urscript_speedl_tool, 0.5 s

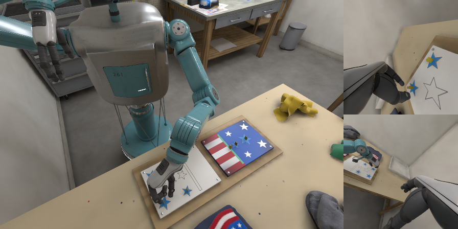R -320 261 432, 0 100 0, 12 0 -99, 96, tips 15 -12 123, 21 106 124, 4 106 125. L -34 553 148, 14 90 -41, 84 11 53, 11, tips 16 -28 125, 16 -64 126, 6 -43 74. Camera 615, -2 75 66, 100 2 0

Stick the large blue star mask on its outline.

speedl(in_tool([0.000, 0.000, 0.000, 0.00, 0.00, 0.00]), a=5) # right
rq_move(0) # right
set_thumb([0.000, 0.000, 0.000]) # right
set_index([0.000, 0.000, 0.000]) # right
set_middle([0.000, 0.000, 0.000]) # right
speedl(in_tool([-0.003, 0.214, -0.039, -0.01, 0.15, 0.30]), a=5) # left
rq_move(226) # left
set_thumb([0.000, -0.003, -0.002]) # left
set_index([0.000, 0.000, 0.000]) # left
set_middle([0.000, 0.000, 0.000]) # left
